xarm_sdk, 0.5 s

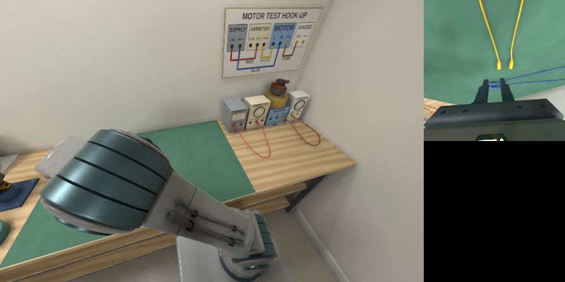R 434 355 95, 42 -29 -86, 56 83 -1, 24. Base. Camera 2 127 609, 69 -21 -69, -29 -96 0
arm.set_servo_cartesian([434.2, 355.4, 95.1, -179.6, 30.3, 146.1])
arm.set_gripper_position(188)
base.move(0.0, 0.0, 0.0)

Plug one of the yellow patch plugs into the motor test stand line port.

arm.set_servo_cartesian([437.2, 370.3, 67.7, -180.2, 30.1, 145.1])
